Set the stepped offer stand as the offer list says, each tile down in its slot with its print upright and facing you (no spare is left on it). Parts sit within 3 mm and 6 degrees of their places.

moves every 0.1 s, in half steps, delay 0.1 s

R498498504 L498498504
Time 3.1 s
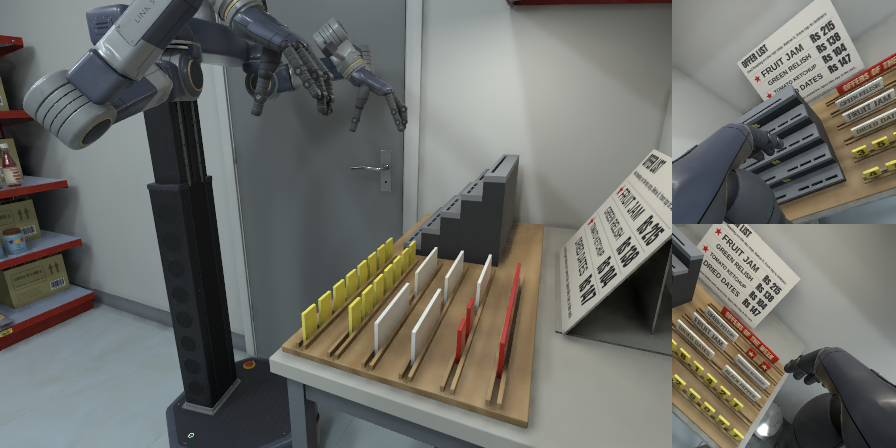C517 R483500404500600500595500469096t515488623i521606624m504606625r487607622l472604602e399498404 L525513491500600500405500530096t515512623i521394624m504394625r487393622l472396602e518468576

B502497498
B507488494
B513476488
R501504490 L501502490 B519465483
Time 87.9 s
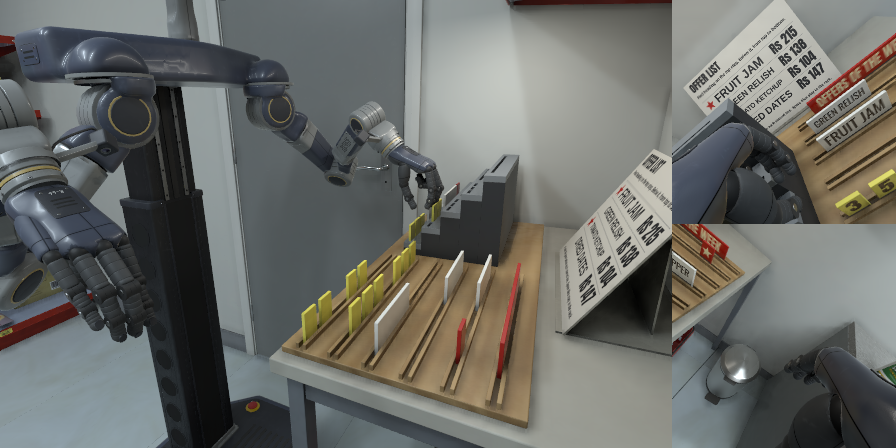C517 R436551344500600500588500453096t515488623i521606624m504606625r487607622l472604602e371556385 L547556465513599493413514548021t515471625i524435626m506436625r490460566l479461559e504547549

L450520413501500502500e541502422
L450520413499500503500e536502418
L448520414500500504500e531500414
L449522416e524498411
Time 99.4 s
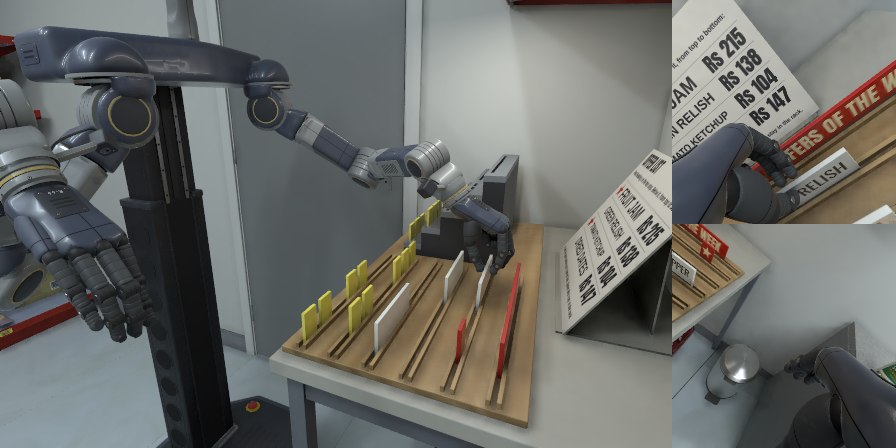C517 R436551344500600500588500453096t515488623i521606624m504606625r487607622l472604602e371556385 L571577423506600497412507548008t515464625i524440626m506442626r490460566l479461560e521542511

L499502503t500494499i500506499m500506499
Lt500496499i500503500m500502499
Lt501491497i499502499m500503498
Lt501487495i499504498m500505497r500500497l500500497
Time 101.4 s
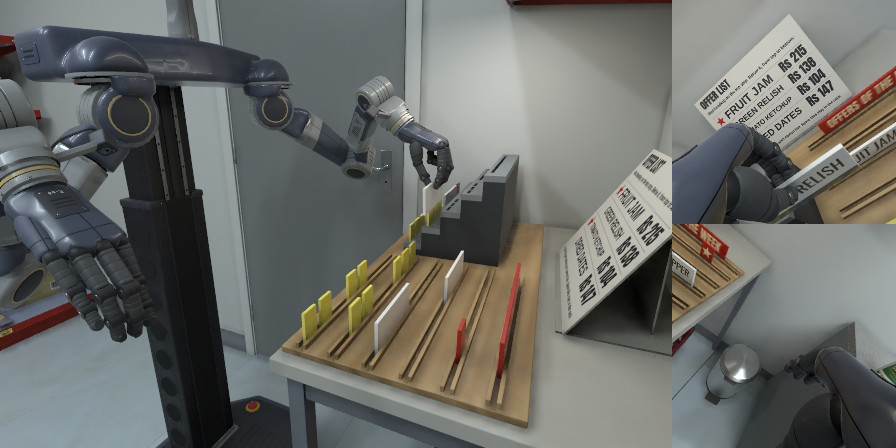C517 R436551344500600500588500453096t515488623i521606624m504606625r487607622l472604602e371556385 L553542463514599495413514547001t515461625i523444625m506444626r490457556l478458551e516540540

L550494598e452512559
L555498598500500496500e454510548
L558498596e459508540
L558498596500498496500e465504534
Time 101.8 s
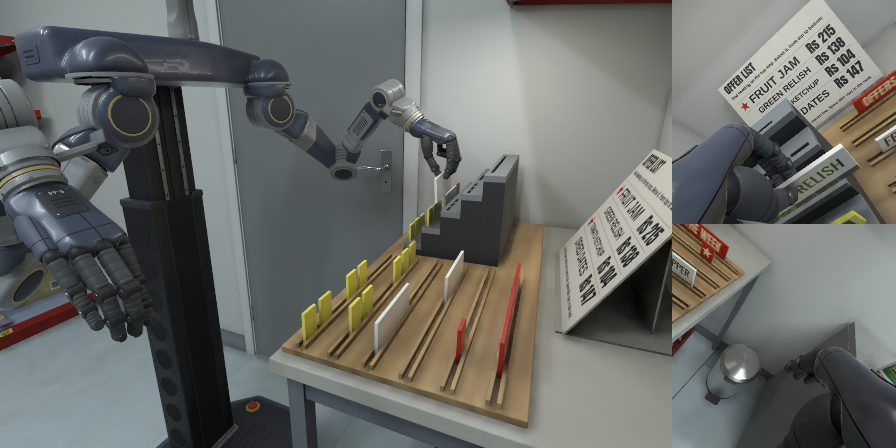C517 R436551344500600500588500453096t515488623i521606624m504606625r487607622l472604602e371556385 L565541485517598494413517547001t515461625i523444625m506444626r490457556l478459551e505543553

L557500594498498494500e469502529
L557500594e476498525
L558498596500500496500e484494520
L557500594498500494500e489490516
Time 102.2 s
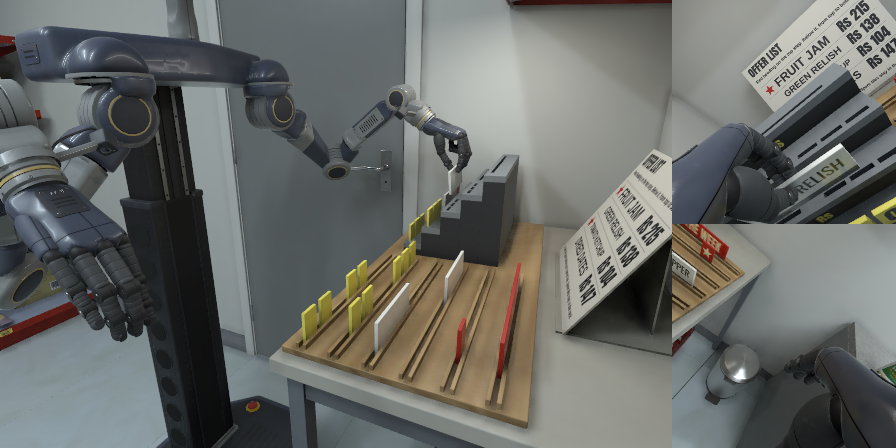C517 R436551344500600500588500453096t515488623i521606624m504606625r487607622l472604602e371556385 L579541505519598493414520546001t515461625i523444625m506444626r490457556l478459551e498543560

L554502589498500494500
L550506582500498496500
L536514560500498496500
L521518537498500494500
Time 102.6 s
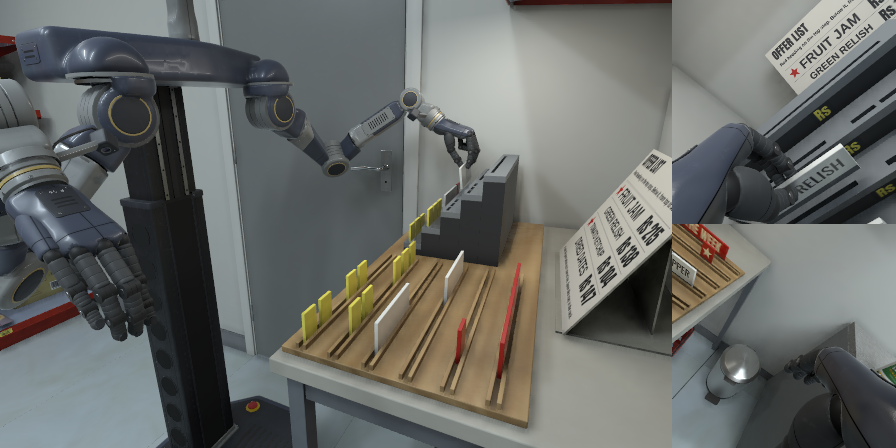C517 R436551344500600500588500453096t515488623i521606624m504606625r487607622l472604602e371556385 L590543524523597492414523546001t515461625i523444625m506444626r490457556l478459551e496541562

L506512517
hold
L497498499
hold
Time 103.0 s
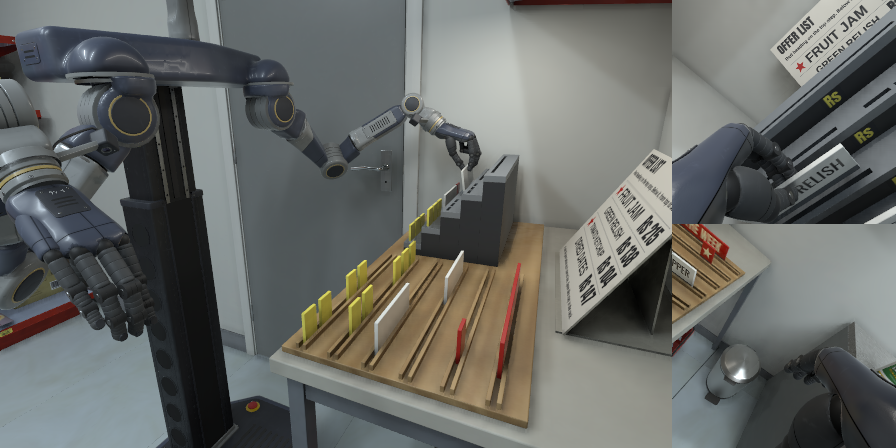C517 R436551344500600500588500453096t515488623i521606624m504606625r487607622l472604602e371556385 L592545527525597492415526546001t515461625i523444625m506444626r490457556l478459551e495542562

L497498499502500499500
L495502496501502497500
L492506495500504496500
L492506498500504496500
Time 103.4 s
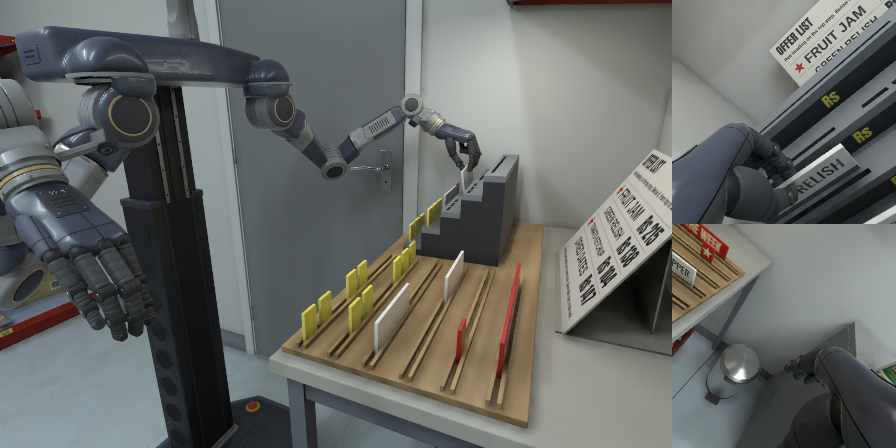C517 R436551344500600500588500453096t515488623i521606624m504606625r487607622l472604602e371556385 L592546527526596492416527547001t515461625i523444625m506444626r490457556l478459551e495543562

L496504500
L498504501
L498508501
L494508502
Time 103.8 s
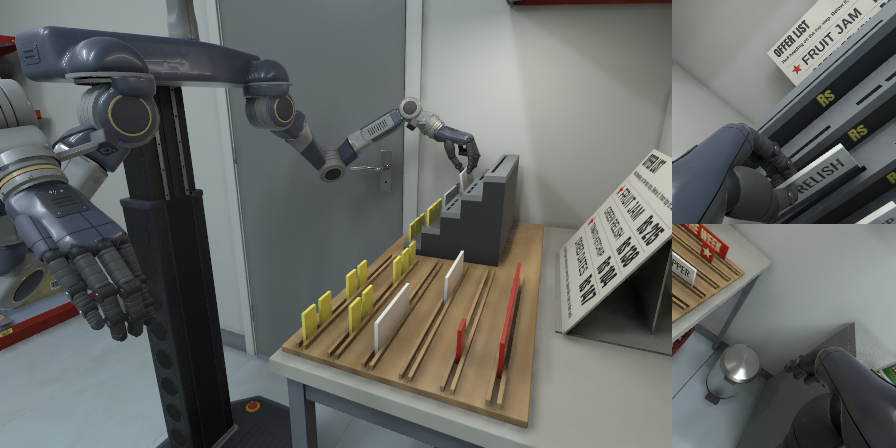C517 R436551344500600500588500453096t515488623i521606624m504606625r487607622l472604602e371556385 L592547527527596491417528548001t515461625i523444625m506444626r490457556l478459551e493545561

L490504504
L493502497503500505500
L499502491506500510500
L504500491506498513500
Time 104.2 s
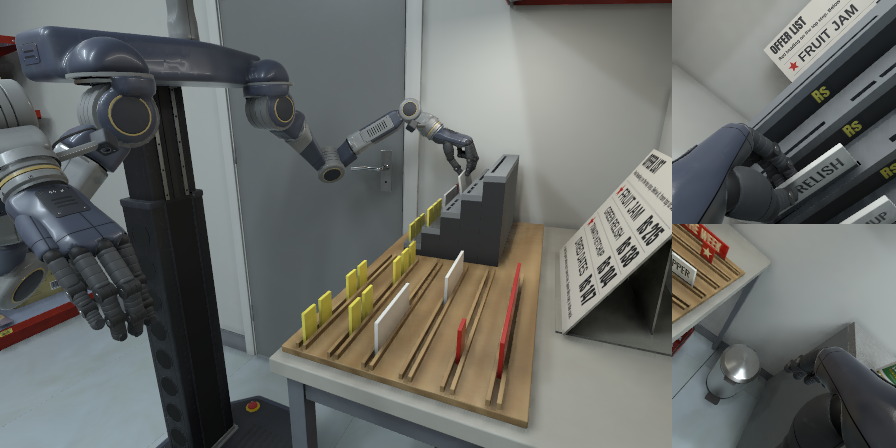C517 R436551344500600500588500453096t515488623i521606624m504606625r487607622l472604602e371556385 L591549526525597493416525548001t515461625i523444625m506444626r490457556l478459551e493545561

L507502496504498514500e524472504
L508504497502500515500e524472504
L507506500501500513500
L506506501497500511500
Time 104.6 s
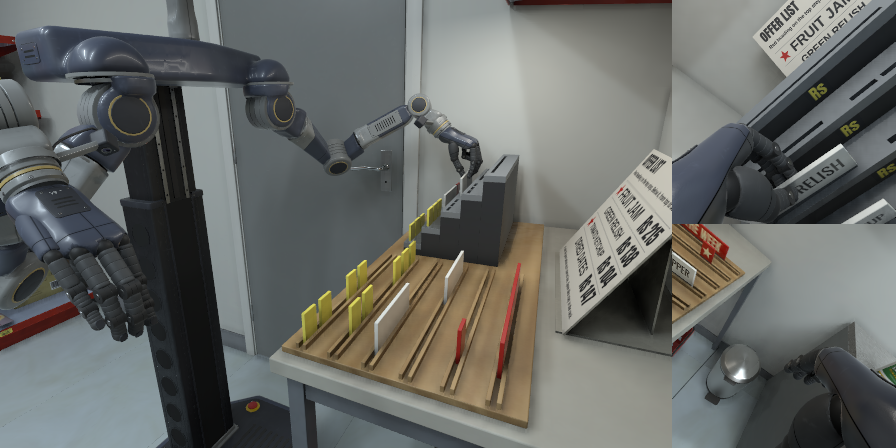C517 R436551344500600500588500453096t515488623i521606624m504606625r487607622l472604602e371556385 L592550525514599496414514548001t515461625i523444625m506444626r490457556l478459551e498540562

L502506503497500507500
L501506502
L498506501
hold
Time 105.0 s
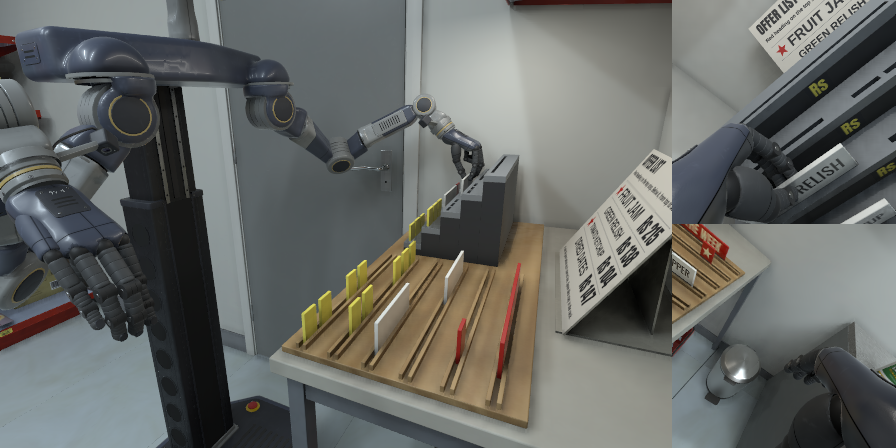C517 R436551344500600500588500453096t515488623i521606624m504606625r487607622l472604602e371556385 L593552526510599495413511548001t515461625i523444625m506444626r490457556l478459551e500538561

hold
hold
L498498501t502489496i499505498m500506497
Lt501495499i500502499m500503499
L498496501499500498500t500501500i500499500m500499500
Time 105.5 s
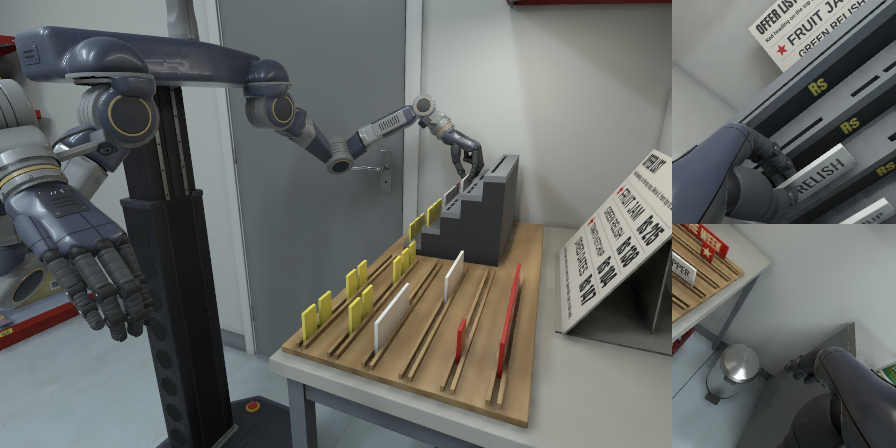C517 R436551344500600500588500453096t515488623i521606624m504606625r487607622l472604602e371556385 L593552526510599495413511548001t515461625i523444625m506444626r490457556l478459551e500538561

L498496501498500497500t500502500i500498500m500498500
L496496500497500495500t500503500i500497500m500497500
L496492500497500492500t500503500i500496500m500496500
L493476497t500508500i500492500m500493500r500502504l500501503
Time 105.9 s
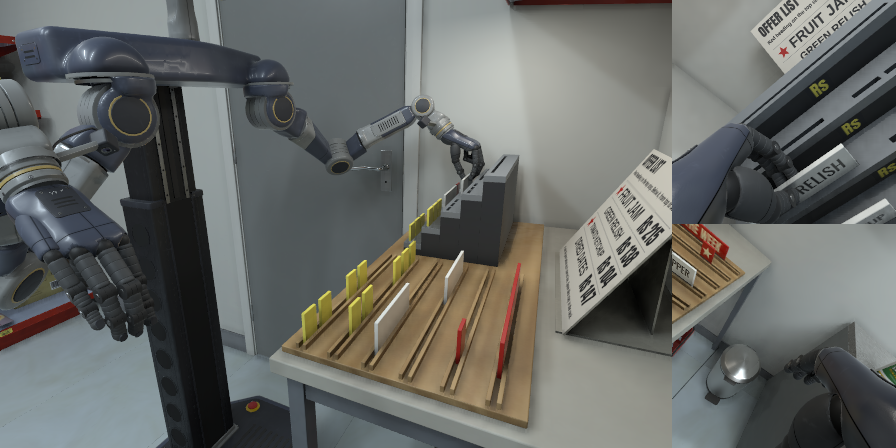C517 R436551344500600500588500453096t515488623i521606624m504606625r487607622l472604602e371556385 L593551526512599493413514548006t515463625i524442625m507442626r490457556l478459551e499539561

L489462490i500495500r500501504
L476462466r500502507l501502506
L461470442r500500504l501500503e503496501
L450482425499500503500r500499503l500500503e501502497
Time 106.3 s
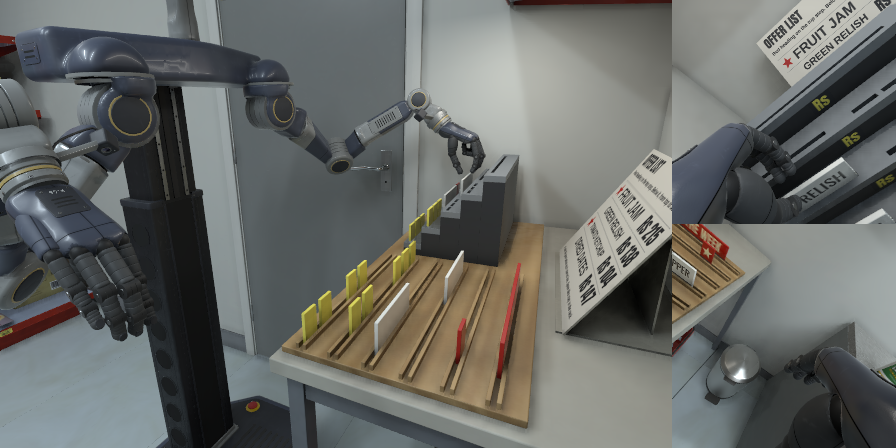C517 R436551344500600500588500453096t515488623i521606624m504606625r487607622l472604602e371556385 L591545522514599493414516548020t515471625i524435625m507436626r490459560l478460555e500539562

L442492416r500500502l500500502e503510489
L440498412501500502500r500500502e505514485
L440500412501500502500l501500501e510510482
L440500412r500501501l501500501e517508478
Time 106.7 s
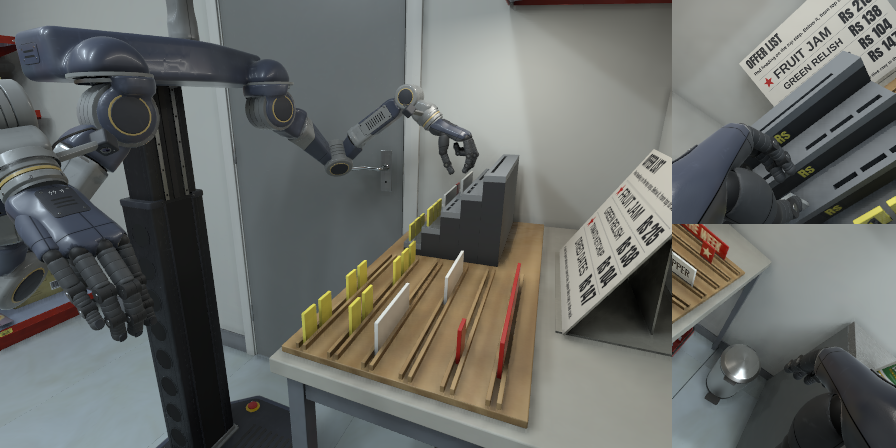C517 R436551344500600500588500453096t515488623i521606624m504606625r487607622l472604602e371556385 L579543504513599493413515548021t515471625i524435625m507435626r490459564l478460558e500540560

L442500411499500503500r500501501e522504474
L442500411e527500471
L441502414r500501501l500501501e531498466
L441506414501500502500
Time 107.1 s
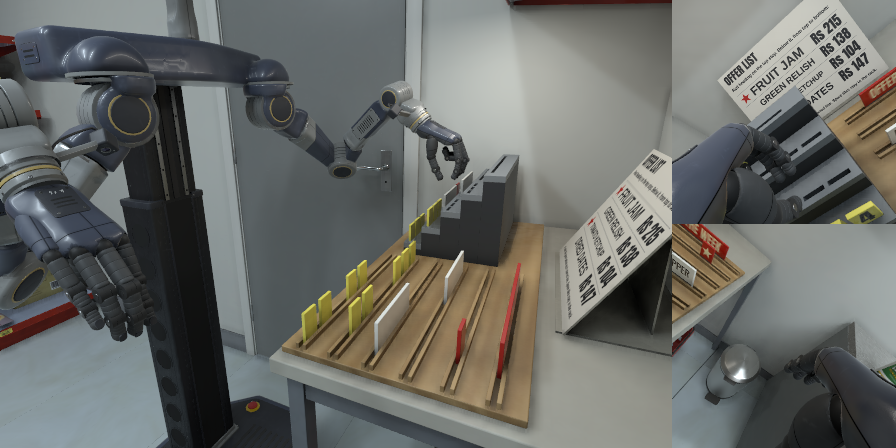C517 R436551344500600500588500453096t515488623i521606624m504606625r487607622l472604602e371556385 L566543485512599493413514547021t515471625i524435625m507435626r490459565l479460559e504541555

L441508414
L441512414501500502500
L441516414e536496444
L444518415499502503500e534494441
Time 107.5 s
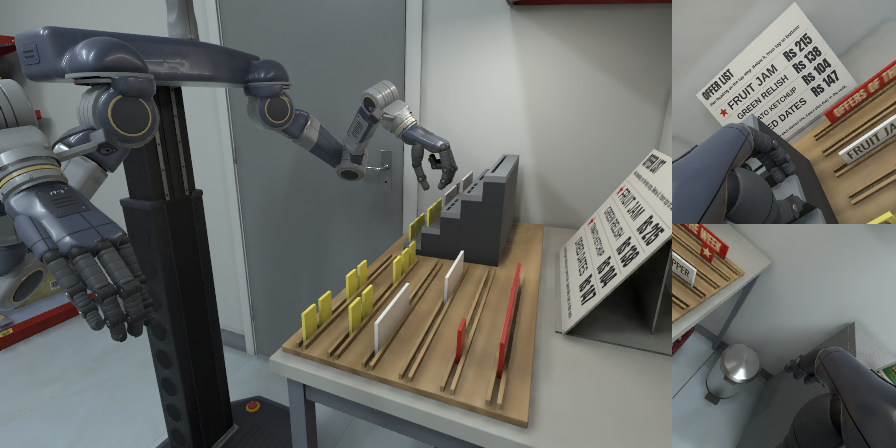C517 R436551344500600500588500453096t515488623i521606624m504606625r487607622l472604602e371556385 L554545466511599494413513547021t515471625i524436625m507435626r490460566l478461560e512542544

L442520416e529498434
L442524416501500502500e527500424
L442526416e523500420
L443526418e515500419
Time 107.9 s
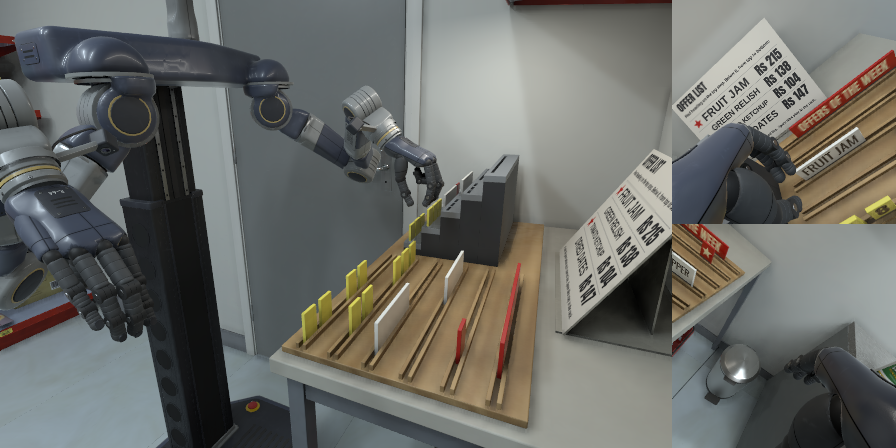C517 R436551344500600500588500453096t515488623i521606624m504606625r487607622l472604602e371556385 L541550447510599495413511548021t515471625i524435625m507435626r490460566l478461560e519541530

L443528418499500503500e510500418
L443528418e505500414
L444528419e499498413
L444526419500500500500e493498414
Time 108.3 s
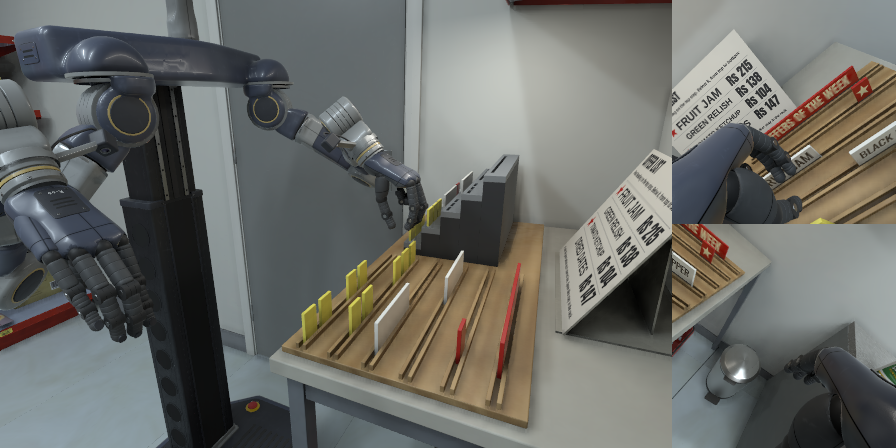C517 R436551344500600500588500453096t515488623i521606624m504606625r487607622l472604602e371556385 L529556428508600495412510547021t515471625i524435625m507435626r490460566l478461560e521541511

L443526418e486498414
L443528418e480496416
L445530421499500503500e476496421
L449530426e473496427
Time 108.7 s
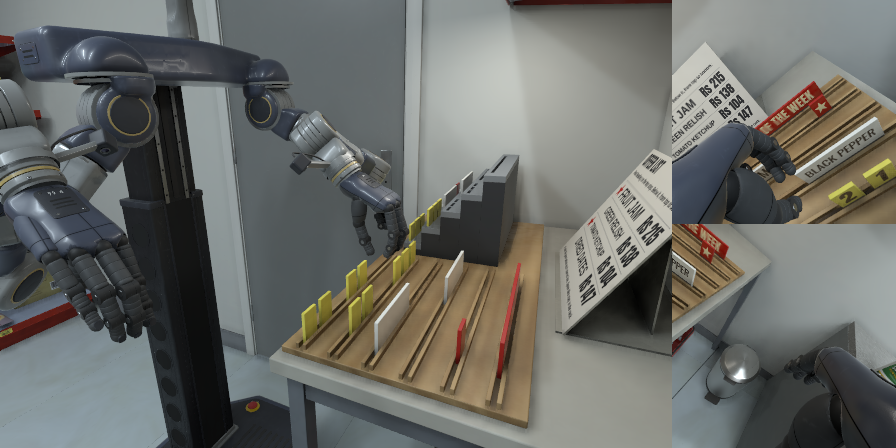C517 R436551344500600500588500453096t515488623i521606624m504606625r487607622l472604602e371556385 L517562409508600496412509547021t515471625i524435625m507435626r490460566l478461560e518540492

L454530434e471498435
L467530455e476500458
L481528474
L492516491499500503500
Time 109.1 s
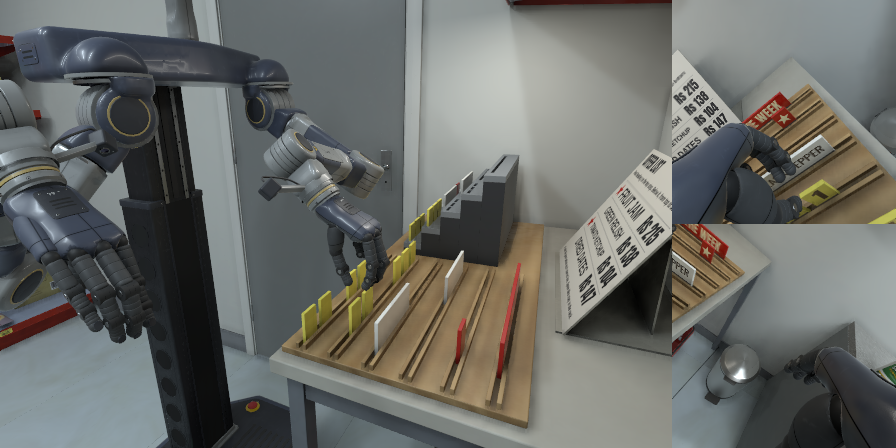C517 R436551344500600500588500453096t515488623i521606624m504606625r487607622l472604602e371556385 L507570394507600496412508547021t515471625i524435625m507435626r490460566l478461560e513540478

L497504499
hold
hold
L501514502t500494499i500504500m500505499
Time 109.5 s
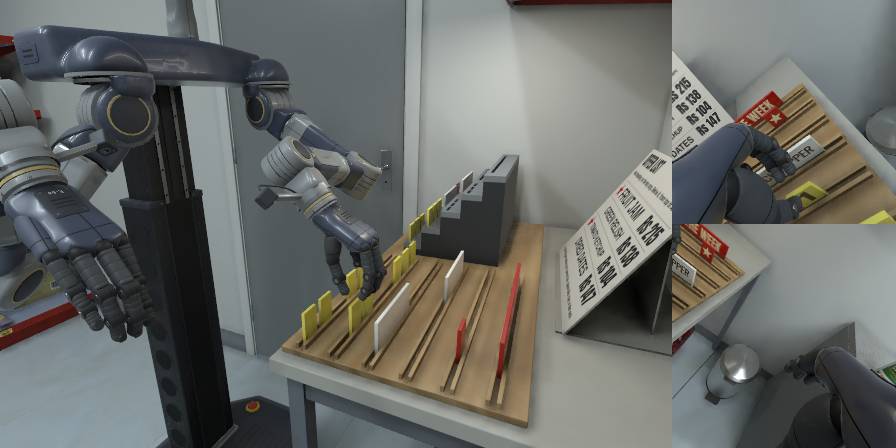C517 R436551344500600500588500453096t515488623i521606624m504606625r487607622l472604602e371556385 L506572393506600496412507547021t515471625i524435625m507435626r490460566l478461560e511540477

L503528501t500493499m500506499
L501528502t500494500i500505500m500506500
L499520503t500496500i500505500m500505500
L499510503t500496500i500505500m500505500
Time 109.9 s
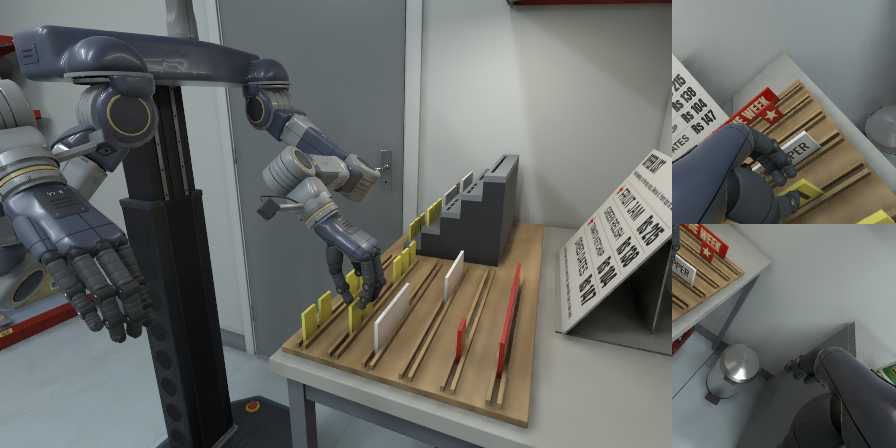C517 R436551344500600500588500453096t515488623i521606624m504606625r487607622l472604602e371556385 L506576392506600496412507547010t515465624i524440625m507441625r490460566l478461560e511542478

Lt500495500i500505500m500505500
Lt500499500i500505500m500501500
Lt500499500i500503500m499501500
L499500503t501494498i499502499m499503498r500500499l500499499
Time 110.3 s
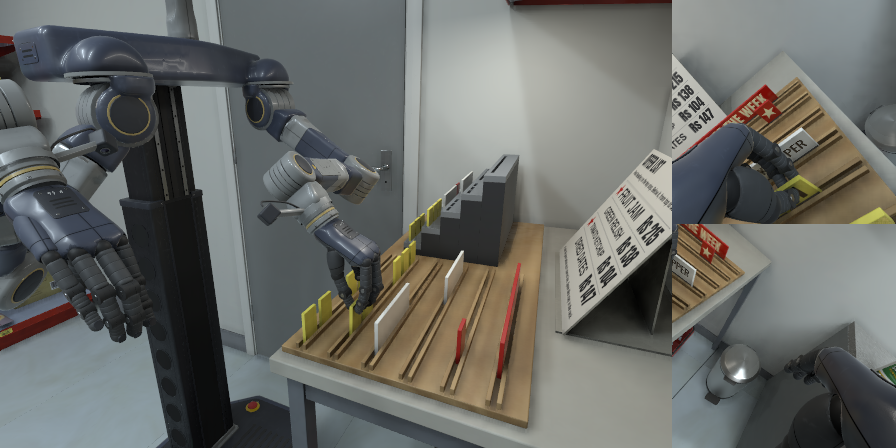C517 R436551344500600500588500453096t515488623i521606624m504606625r487607622l472604602e371556385 L507578392506600496412507547004t515463625i524445626m507445626r490460566l478461560e510543479

Lt501488496i499503498m499505497r500500497l501499498
L499496503t502486495i499504498m500506497l501499497
L499474503i499505498r500500497
L499446503t501488496r500500497l501500498
